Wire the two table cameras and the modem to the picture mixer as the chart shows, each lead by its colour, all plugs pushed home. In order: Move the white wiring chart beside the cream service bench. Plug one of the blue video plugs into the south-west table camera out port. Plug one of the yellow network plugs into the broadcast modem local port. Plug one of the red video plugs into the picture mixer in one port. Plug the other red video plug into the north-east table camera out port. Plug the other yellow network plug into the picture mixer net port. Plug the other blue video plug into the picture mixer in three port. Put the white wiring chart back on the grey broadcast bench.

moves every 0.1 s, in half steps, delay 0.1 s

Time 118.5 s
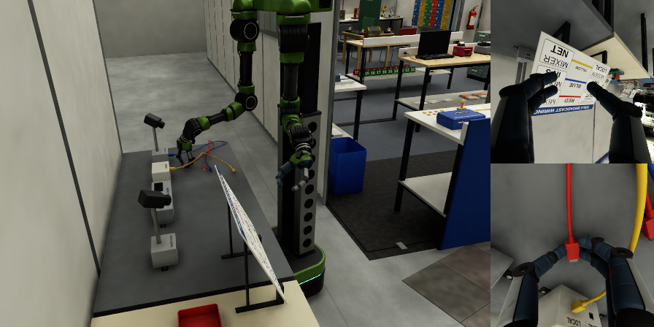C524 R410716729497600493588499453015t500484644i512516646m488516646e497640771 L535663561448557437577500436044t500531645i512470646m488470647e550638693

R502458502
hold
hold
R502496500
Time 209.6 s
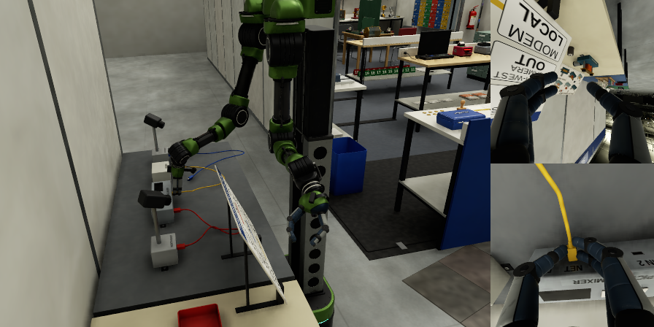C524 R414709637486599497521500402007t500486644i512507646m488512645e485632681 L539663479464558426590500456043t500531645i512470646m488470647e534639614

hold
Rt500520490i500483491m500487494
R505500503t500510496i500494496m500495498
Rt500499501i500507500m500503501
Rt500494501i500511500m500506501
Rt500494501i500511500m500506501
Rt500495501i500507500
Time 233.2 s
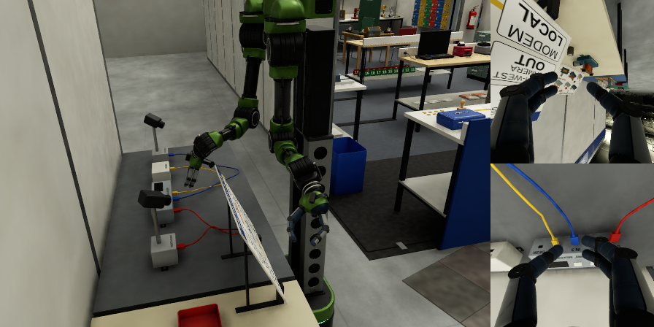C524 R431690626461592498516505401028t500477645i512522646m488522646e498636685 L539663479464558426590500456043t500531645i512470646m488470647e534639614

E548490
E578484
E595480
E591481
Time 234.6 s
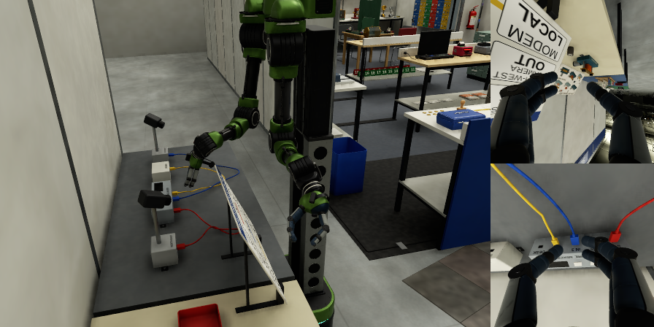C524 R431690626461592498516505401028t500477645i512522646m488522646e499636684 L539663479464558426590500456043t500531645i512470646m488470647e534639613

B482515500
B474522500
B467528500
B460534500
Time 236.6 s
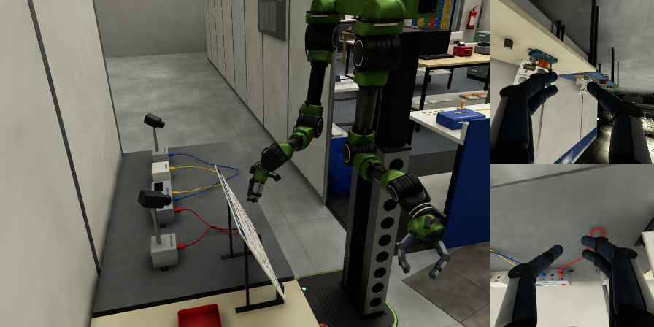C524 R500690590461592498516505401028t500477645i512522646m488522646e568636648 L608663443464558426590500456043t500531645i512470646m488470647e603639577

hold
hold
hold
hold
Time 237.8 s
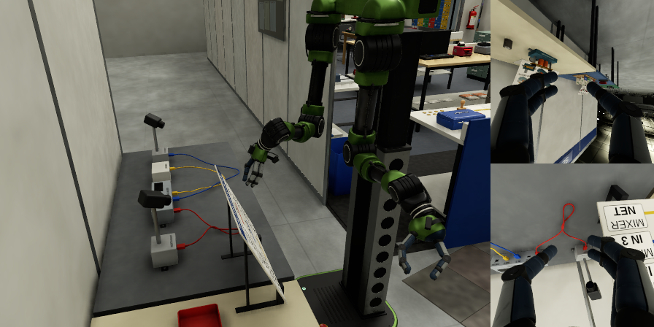C524 R498662578458584467539483409046t500468645i512531646m488531646e570637652 L608663443464558427590500456043t500531645i512470646m488470647e603639577

R486388440472470527500
R485390436475470530500
R484392431478470534500
R483392427482470537500
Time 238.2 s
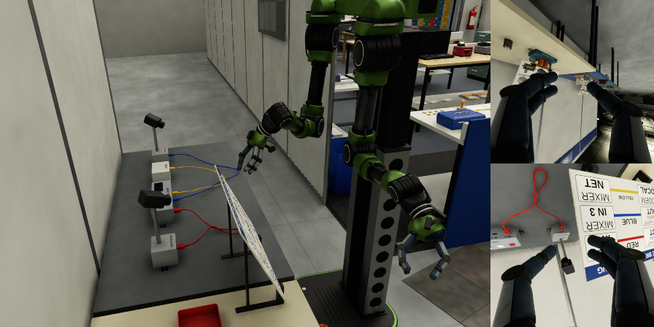C524 R495643567454571447557477421046t500468645i512531646m488531646e569637650 L608663443464558427590500456043t500531645i512470646m488470647e603639577

R482394421488470538500
R480396412494470538500
R477404405503468535500
R474412399509468533500
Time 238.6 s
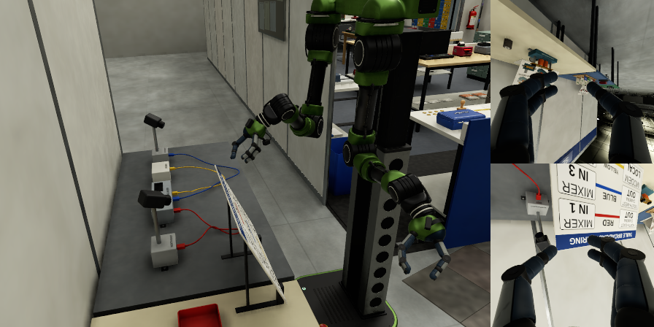C524 R491626553451558435573487433046t500468645i512531646m488531646e566634642 L608663443464558427590500456043t500531645i512470646m488470647e603639577

R473424396515466526500
R473436396521464519500
R473450402525462509500
R474464409524462501500
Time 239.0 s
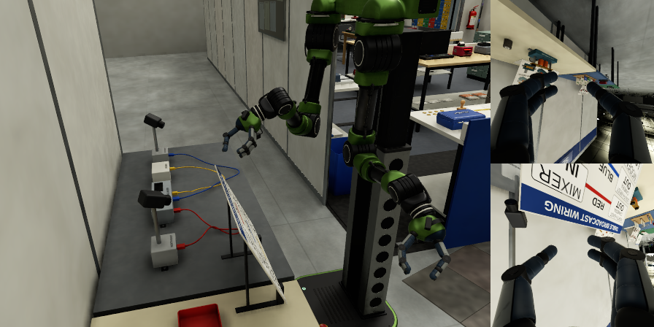C524 R487614535457558431586503449046t500468645i512531646m488531646e559626628 L608663442464558427590500456043t500531645i512470646m488470647e603639577

R476478417524460493500
R477488424521460486500
R478498430519460479500
R479506434514460474500
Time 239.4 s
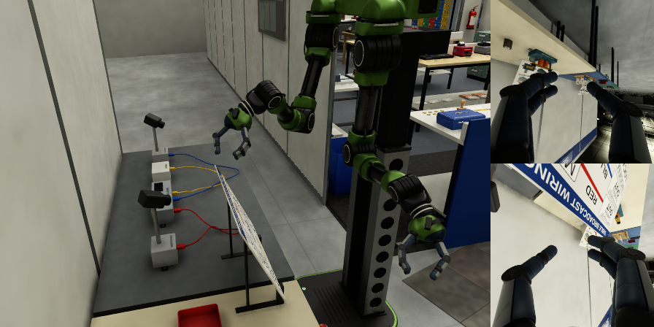C524 R483611520475569432595505470046t500468645i512531646m488531646e550616617 L608663443464558427590500456043t500531645i512470646m488470647e603639577

R480514441510460471500
R481520445506460471500
R482526449503462468500
R484534452499462467500
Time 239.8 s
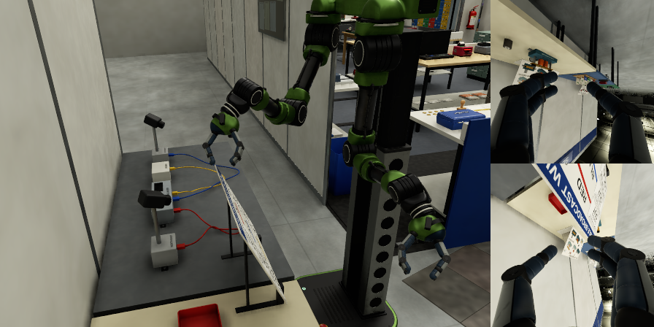C524 R480614509501575434599491492046t500468645i512531646m488531646e540604610 L608663443464558427590500456043t500531645i512470646m488470647e603639577

R483544454495464464500
R485552456493466466500
R489550467492472470500
R492542478492480478500
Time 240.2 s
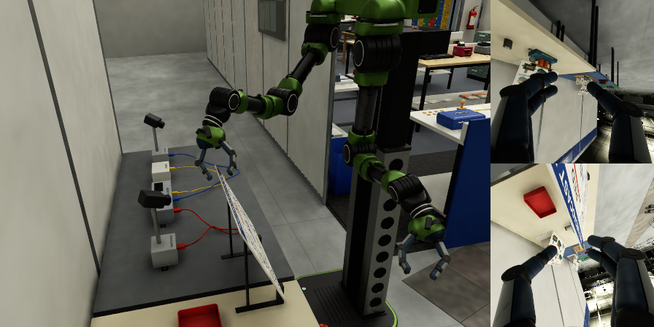C524 R478621501529571436595473513046t500468645i512531646m488531646e530590606 L608663443464558427590500456043t500531645i512470646m488470647e603639577

R496526491495490487500
hold
hold
R503500505
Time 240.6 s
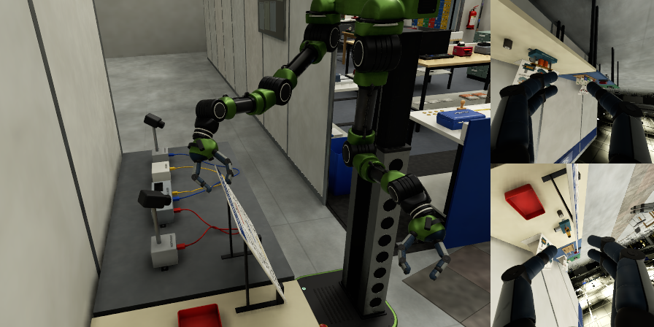C524 R477626498539567436592466520046t500468645i512531646m488531646e527584605 L608663443464558427590500456043t500531645i512470646m488470647e603639577

hold
hold
hold
hold
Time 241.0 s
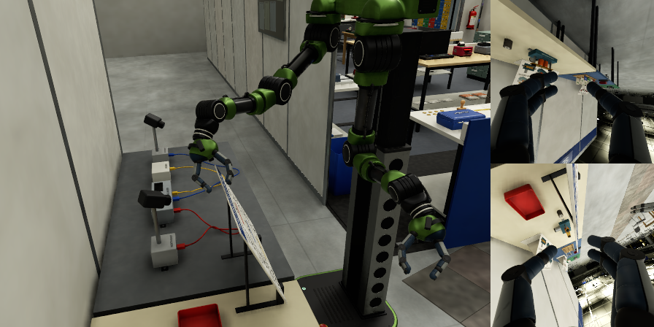C524 R477626498539567436592466520046t500468645i512531646m488531646e527584605 L608663443464558427590500456043t500531645i512470646m488470647e603639577

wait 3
R505496505
hold
R503496505
hold
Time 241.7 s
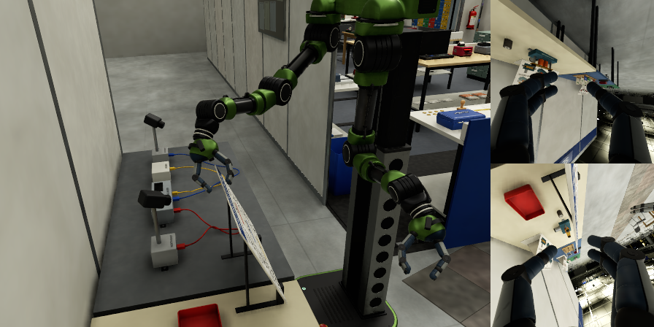C524 R477626499538567436592466520046t500468645i512531646m488531646e527585605 L608663443464558427590500456043t500531645i512470646m488470647e603639577

hold
R511514506
R517532506500498500500
R525548507500496500500
R525552505
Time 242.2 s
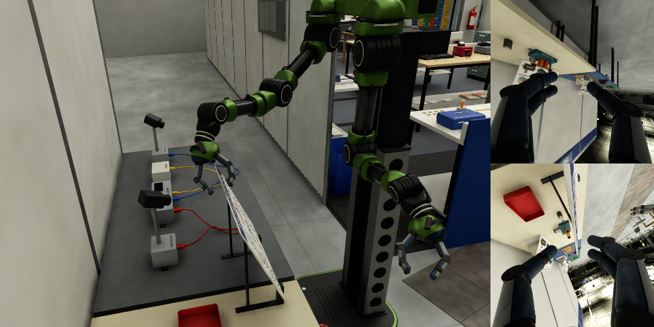C524 R479630499539567436592466520046t500468645i512531646m488531646e528587606 L608663443464558427590500456043t500531645i512470646m488470647e603639577

R527554506498496500500
R525550505
R519536506
R511518504500498500500
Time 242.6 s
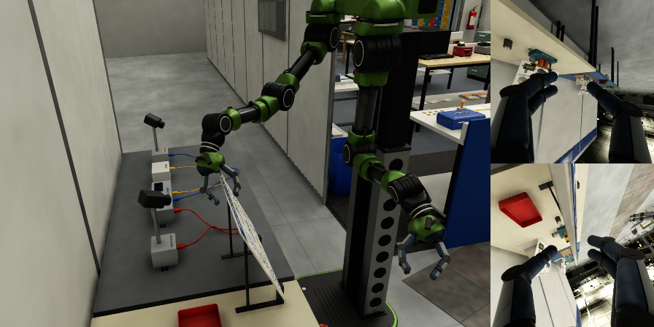C524 R483638499540566437591466522046t500468645i512531646m488531646e530591607 L608663443464558427590500456043t500531645i512470646m488470647e603639577

hold
hold
hold
hold
Rt500505500i500495500m500496500
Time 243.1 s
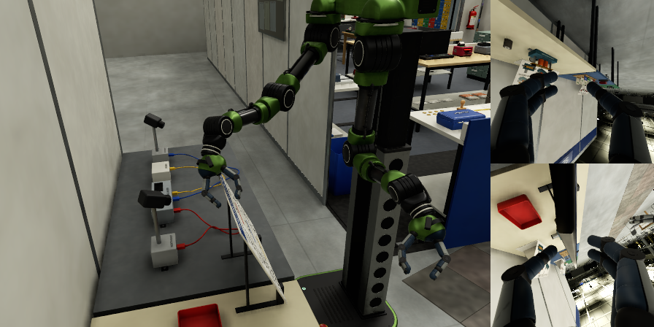C524 R483639499541566437591465523046t500468645i512531646m488531646e530591606 L608663443464558427590500456043t500531645i512470646m488470647e603639577

hold
Rt500505500
Rt500505500i500496500m500496500
Rt500505500i500496500m500496500
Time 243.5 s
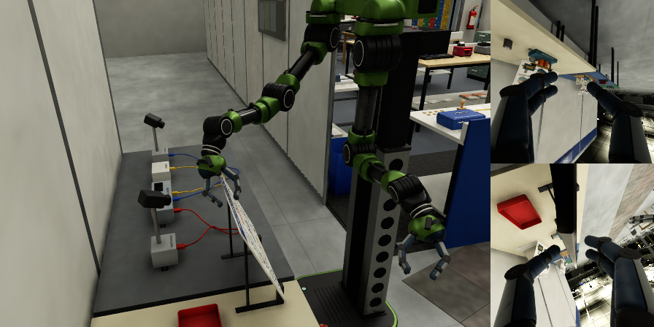C524 R483639499541566437591465523035t500474645i512526646m488527646e530591606 L608663443464558427590500456043t500531645i512470646m488470647e603639577

Rt500505500i500496500
Rt500505500i500496500m500496500
Rt500505500i500496500
Rt500505500i500496500m500496500
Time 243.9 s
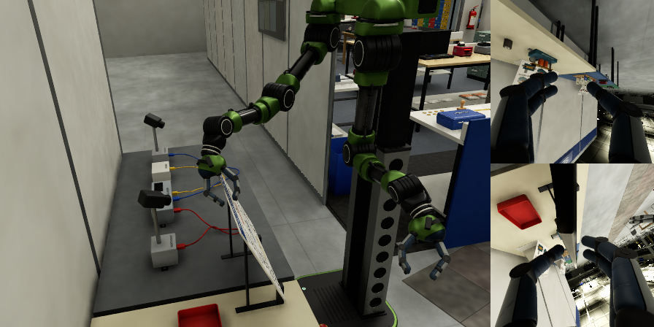C524 R483639499541566437591465523024t500480645i512521646m488522646e530591606 L608663443464558427590500456043t500531645i512470646m488470647e603639577

Rt500505500i500496500m500496500
Rt500505500i500496500
Rt500505500i500496500m500496500
Rt500505500i500496500
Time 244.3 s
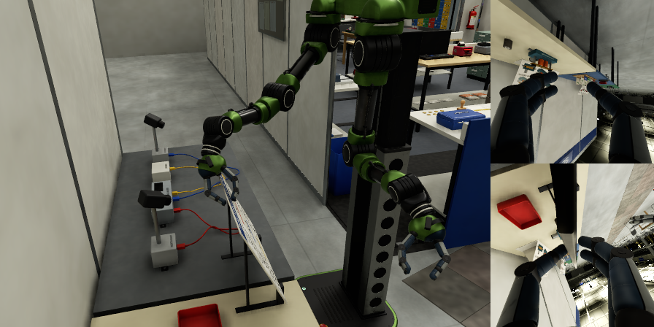C524 R483639499541566437591465523014t500487645i512516646m488518646e530591606 L608663443464558427590500456043t500531645i512470646m488470647e603639577

Rt500505500i500496500m500496500
Rt500505500i500496500m500496500
Rt500505500i500501500m500496501
Rt500504500i500501500m500496501
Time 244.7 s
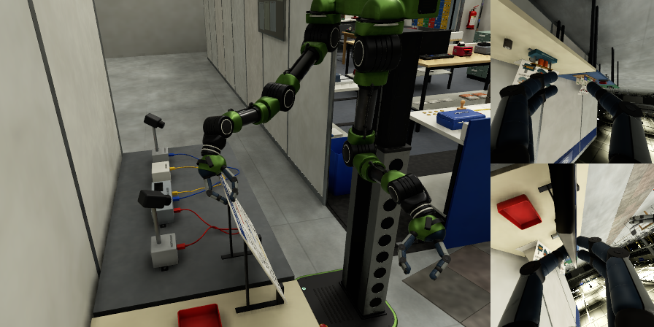C524 R483639499541566437591465523004t500493646i512514647m488514646e530591606 L608663443464558427590500456043t500531645i512470646m488470647e603639577

Rm500496500
Rt500501500m500494500
Rt500506497i500495498m500494498
Rt500518489i500485494m500485493
Rt500528481i500477489m500477487
R517492506499500506500t500529479i500477488m500475486
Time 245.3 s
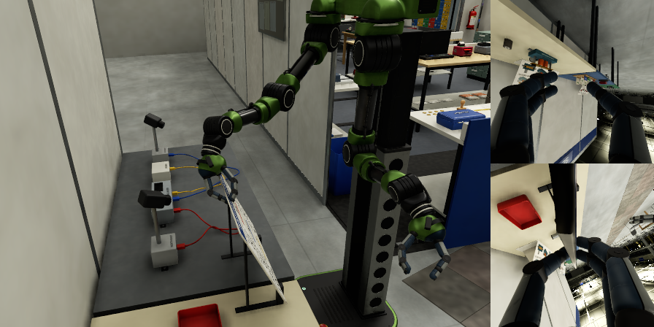C524 R483639499541567437591465523000t500496644i512512646m488510646e530591606 L608663443464558427590500456043t500531645i512470646m488470647e603639577

R540484513495500513500i500477489m500476487
R566476518494500521500t500528480
R583472524492500527500t500528481
R591474525492500529500
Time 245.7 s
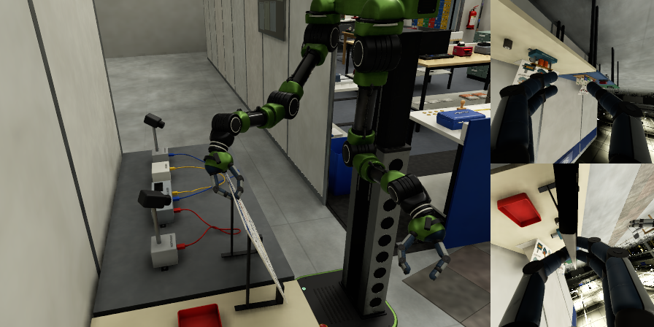C524 R491637501534569436594475523000t500496644i512512645m488510646e539604611 L608663443464558427590500456043t500531645i512470646m488470647e603639577

R593476526492500529500
R593480526492500529500
R591484525492500529500
R589486525490500527500
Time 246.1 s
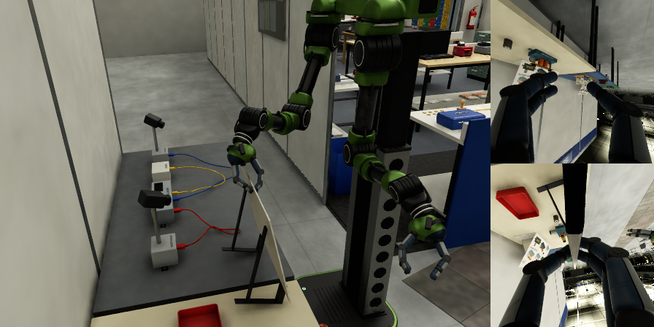C524 R505633505522571433597492524000t500496644i512512645m488510646e551617618 L608663443464558427590500456043t500531645i512470646m488470647e603639577

R585486524490500527500
R577480522493500523500
R561466519494500519500
R542454523495500513500
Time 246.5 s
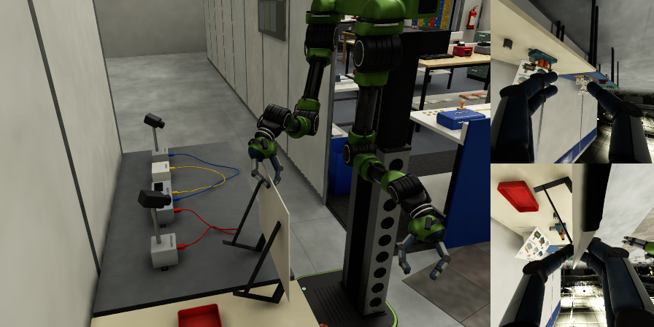C524 R518631508512571430597506524000t500497644i512512646m488510646e561625624 L608663443464558427590500456043t500531645i512470646m488470647e603639577

R523452536
R511460555499500504500
R500472580
R495484601500500502500
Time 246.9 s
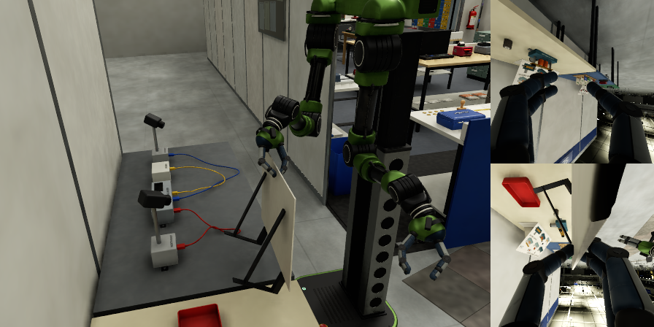C524 R520624515510570430597510523000t500497644i512512646m488510646e563628629 L608663442464558427590500456043t500531645i512470646m488470647e603639577

R492492615
R491496621
R491496623
R489498622500502500500
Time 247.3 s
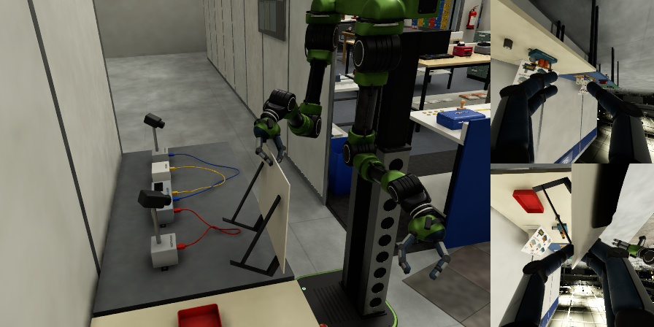C524 R518624534509570429597510523000t500497644i512512646m488510646e565633641 L608663443464558427590500456043t500531645i512470646m488470647e603639577

R489498622
R491498623
R491498623
R491498623
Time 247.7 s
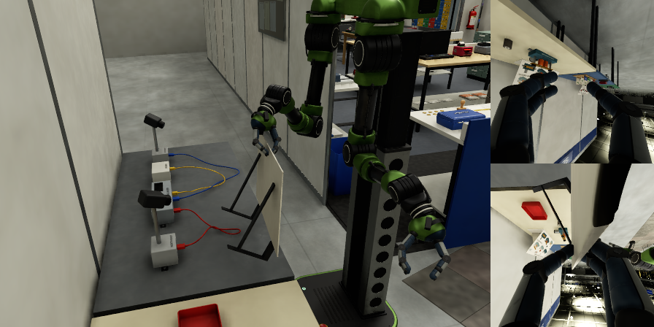C524 R516624554509570429597510522000t500497644i512512646m488510646e569637654 L608663443464558427590500456043t500531645i512470646m488470647e603639577

R491498623500500500500t500527482m500475486
R491498623500502500500
R491498623
R489498622
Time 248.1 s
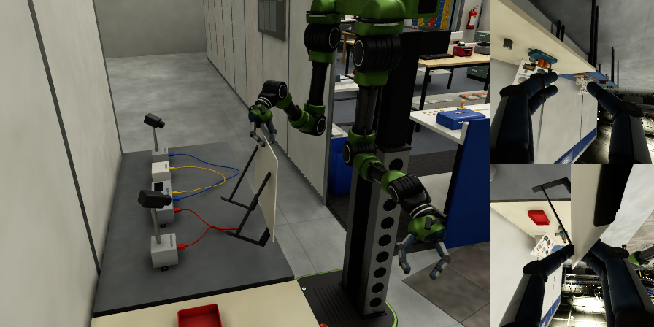C524 R514624574508570429597510521000t500497644i512512646m488510646e575639665 L608663443464558427590500456043t500531645i512470646m488470647e603639577

R491498623
R492498605
R496498569
R499498533
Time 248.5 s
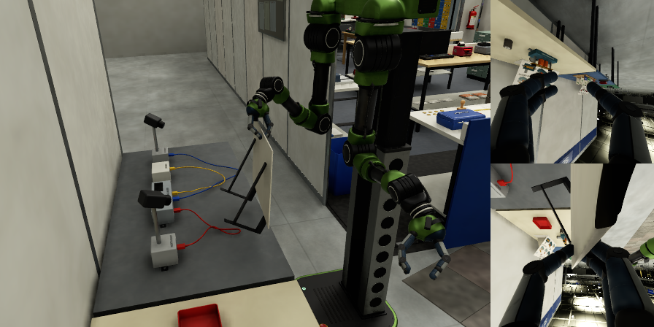C524 R512624591508570429597510521000t500497644i512512646m488510646e581640671 L608663443464558427590500456043t500531645i512470646m488470647e603639577

hold
hold
hold
hold
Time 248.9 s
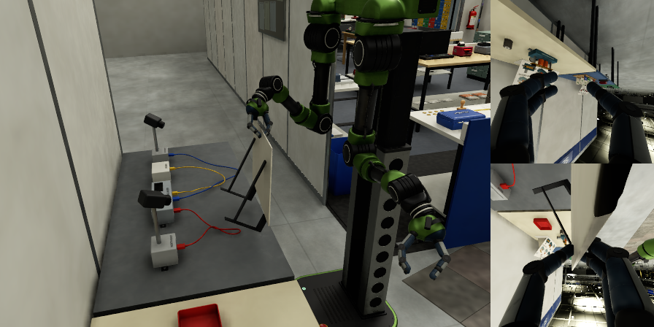C524 R512624592508570429597510521000t500497644i512512646m488510646e582640671 L608663443464558427590500456043t500531645i512470646m488470647e603639577

hold
R502498502
hold
hold
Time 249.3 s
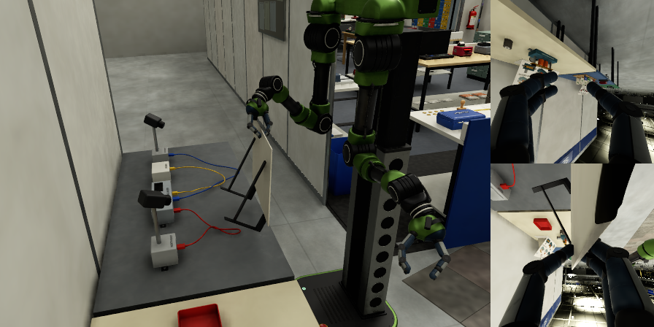C524 R512624592508570429597510521000t500497644i512512646m488510646e582640671 L608663443464558427590500456043t500531645i512470646m488470647e603639577

R502514502500492502500
R502528502500486502500
R502538502500484500500t500526483i500476488
R500536502
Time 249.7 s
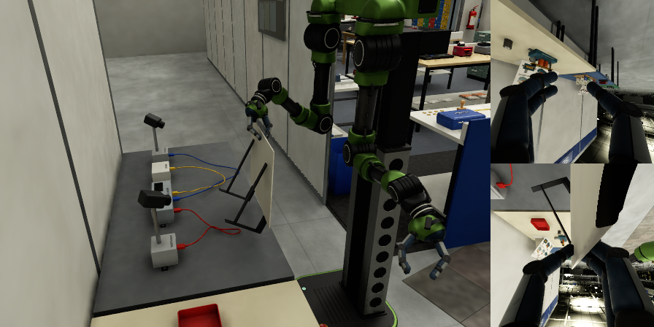C524 R512628592512570430596510527000t500497644i512512646m488510646e583640672 L608663443464558427590500456043t500531645i512470646m488470647e603639577

R490530500501494496500
R478524497502498492500
R460514494502498488500
R447508491505500485500
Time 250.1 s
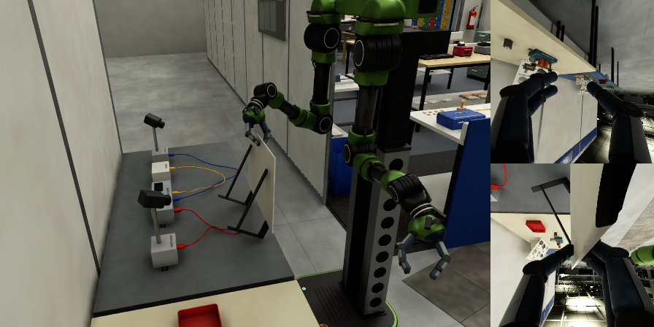C524 R509632591517570431595506530000t500497644i512512646m488510646e580640671 L608663443464558427590500456043t500531645i512470646m488470647e603639577

R435506490506500481500
R431508490508500479500
R427510489509500477500
R427512489507500477500
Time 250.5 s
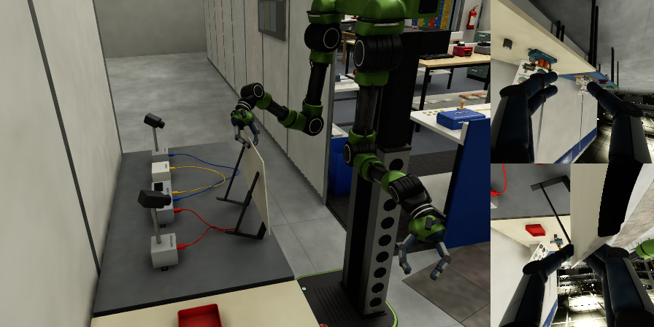C524 R498633589525570433595494530000t500497644i512512646m488510646e566638664 L608663442464558427590500456043t500531645i512470646m488470647e603639577

R429514489507500477500
R431516490507500477500
R437518491508500479500
R442520492508500481500
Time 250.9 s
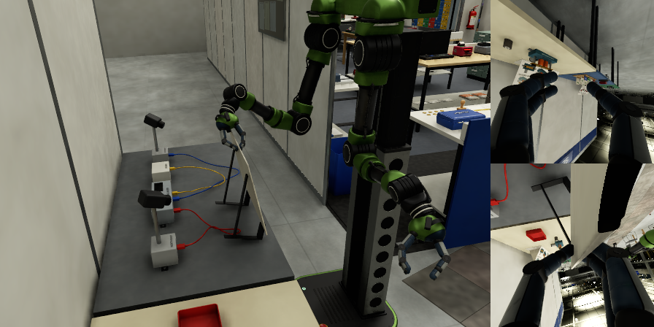C524 R486635586534569436594481530000t500497644i512512646m488510646e552634658 L608663443464558427590500456043t500531645i512470646m488470647e603639577

R452520494506500483500
R458520495505500487500
R464520497505500487500
R466520497504500489500
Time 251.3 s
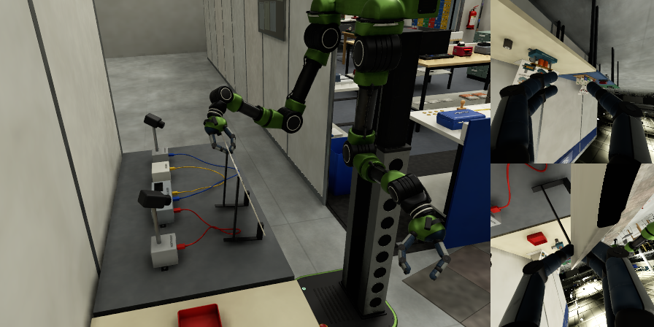C524 R478637584541567438591471529000t500496644i512512646m488510646e543630655 L608663443464558427590500456043t500531645i512470646m488470647e603639577

R468520497504500489500
R470520498504500489500
R480516500
hold
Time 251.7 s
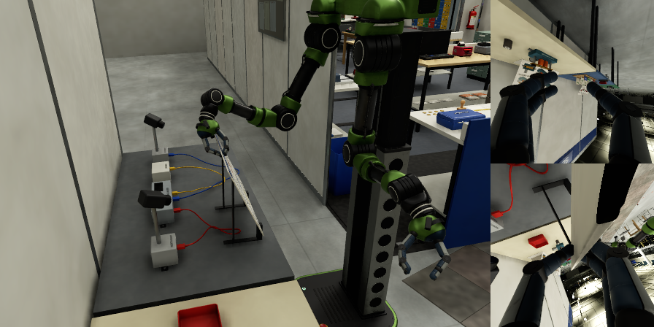C524 R472639583545565439589465528000t500496644i512512646m488510646e537627653 L608663443464558427590500456043t500531645i512470646m488470647e603639577

hold
hold
R507506504502500500500
hold
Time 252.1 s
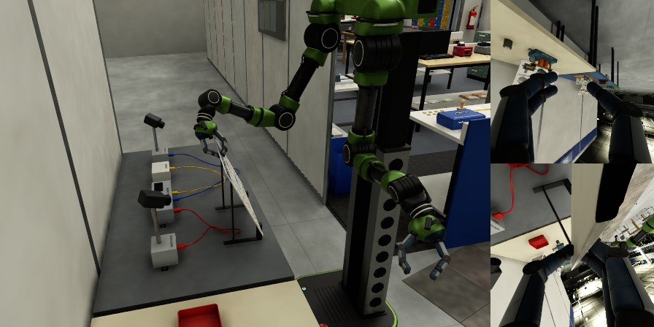C524 R471639583545565439589464528000t500496644i512512646m488510646e537627653 L608663443464558427590500456043t500531645i512470646m488470647e603639577

hold
R505508503t500514493i500487495m500487494
Rt500499500i500499500m500499500
Rt500499500i500501500m500501500
Rt500498500i500503500m500503500
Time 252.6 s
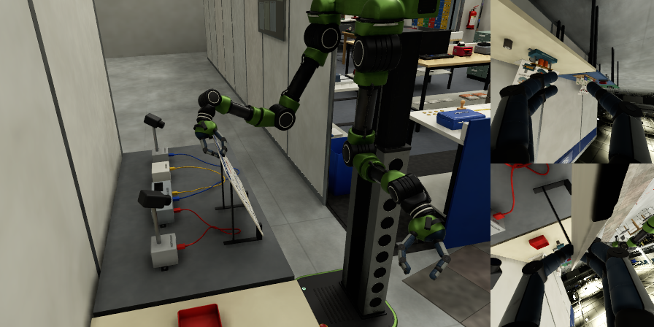C524 R471639583545566440589464528001t500494645i512513646m488511646e537627653 L608663443464558427590500456043t500531645i512470646m488470647e603639577

Rt500498500i500504500m500504500
Rt500489500i500508500m500508500
Rt500481500i500511500m500511500
Rt500485500i500507500m500508500
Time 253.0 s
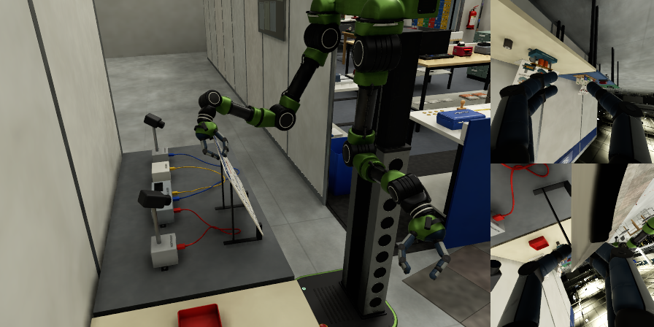C524 R472640584545566440589464528019t500484645i512521646m488518646e537627653 L608663443464558427590500456043t500531645i512470646m488470647e603639577

Rt500492500i500502500
hold
R500490500
R494472501
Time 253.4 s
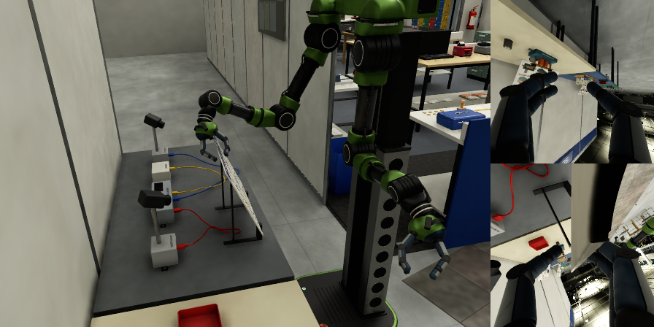C524 R472640583546566440589464528030t500476645i512523646m488523646e537627653 L608663443464558427590500456043t500531645i512470646m488470647e603639577

R488454499
R484444499500500502500
R484442499
R484442499500500502500
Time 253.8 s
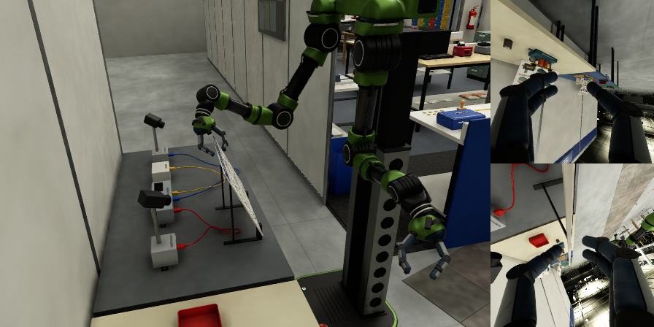C524 R469632583545566440589465528030t500476645i512523646m488523646e533624651 L608663443464558427590500456043t500531645i512470646m488470647e603639577

R488450499
R494468501498500502500
R498484502
hold
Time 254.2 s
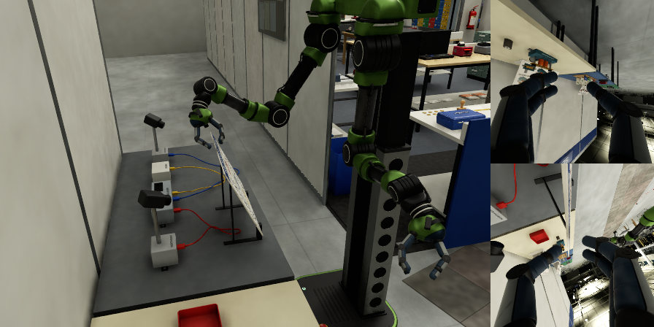C524 R468626582545566440590466528030t500476645i512523646m488523646e530622650 L608663443464558427590500456043t500531645i512470646m488470647e603639577

hold
hold
R521462506t500495500i500505500m500506500
R541424511t500486500i500514500m500514500
R562400515t500486500i500514500m500514500
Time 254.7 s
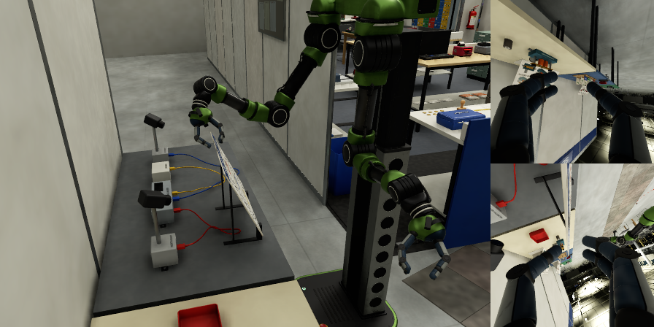C524 R469623583544566439590466528036t500473645i512525646m488526646e530622650 L608663443464558427590500456043t500531645i512470646m488470647e603639577

R576400520
R589418523
R601440525
R607478527
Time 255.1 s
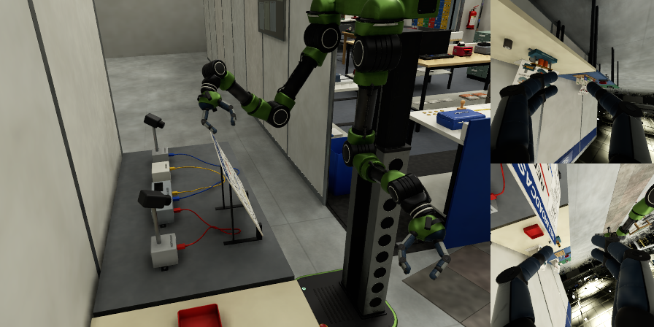C524 R481608586544566439590466528059t500461645i512537646m488537646e532623650 L608663443464558427590500456043t500531645i512470646m488470647e603639577

R603508526
R574518520
R543512511
hold
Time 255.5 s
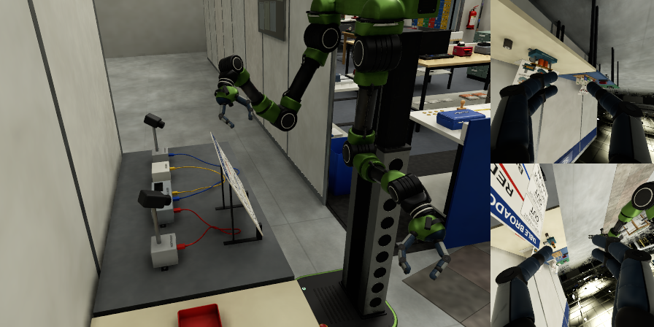C524 R495608589544566439590466528060t500461645i512537646m488537646e541628653 L608663443464558427590500456043t500531645i512470646m488470647e603639577

hold
hold
hold
hold
